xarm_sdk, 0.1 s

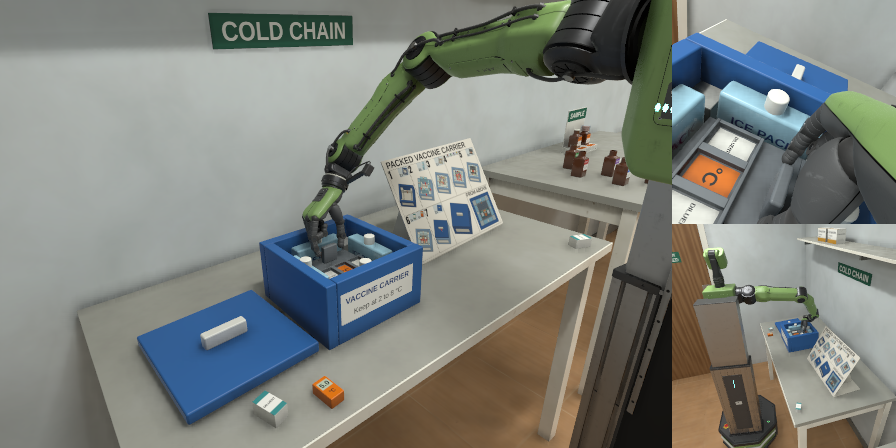R 307 -560 125, -4 24 -97, 98 19 0, 33, tips 15 13 124, 15 80 126, 6 43 70, -10 40 63. Base. Camera 688 227 548, -42 -82 -39, -88 47 -4
arm.set_servo_cartesian([307.4, -559.9, 124.6, 180.0, -14.1, 100.7])
arm.set_gripper_position(295)
arm.move_thumb(14.6, 13.1, 124.2)
arm.move_index(14.8, 79.8, 125.7)
arm.move_middle(6.2, 43.0, 70.4)
arm.move_ring(-9.8, 40.1, 62.9)
base.move(0.0, 0.0, 0.0)

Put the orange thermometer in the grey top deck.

arm.set_servo_cartesian([311.9, -561.2, 142.8, 179.1, -14.9, 106.2])
arm.set_gripper_position(232)
arm.move_thumb(15.1, 19.5, 123.7)
arm.move_index(15.3, 73.8, 125.2)
arm.move_middle(6.2, 43.6, 73.9)
arm.move_ring(-9.8, 40.0, 65.3)
